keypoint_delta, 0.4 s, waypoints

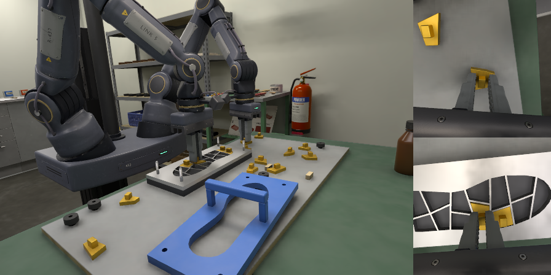R -42 214 630, 0 100 0, -64 0 -77, 9. L 121 231 851, 0 100 0, -54 0 84, 17. Base. Camera 266, -2 25 97, 100 6 0

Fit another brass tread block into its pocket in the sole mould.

R501503499505501509492501493 L500501500510500485492500513 B500500500
